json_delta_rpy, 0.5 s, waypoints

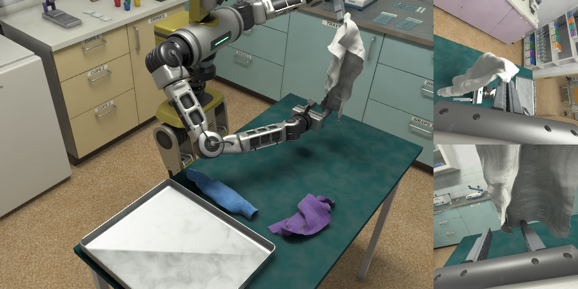R 435 179 149, 8 99 -8, 100 -8 0, 55. L 450 163 498, 53 -55 -64, -21 -82 53, 3. Base. Camera 881 -1111 1003, -45 64 -62, 81 58 1

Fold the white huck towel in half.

{"right": {"position": {"x": -0.3, "y": -0.1, "z": -0.1}, "rotation": {"roll": -0.1, "pitch": 0.2, "yaw": 0.0}, "grip": 0.41}, "left": {"position": {"x": 0.0, "y": 0.0, "z": -0.2}, "rotation": {"roll": -0.2, "pitch": 0.6, "yaw": 0.1}, "grip": 0.03}, "base": {"forward": -0.2, "left": 0.0, "turn_left": 0.0}}
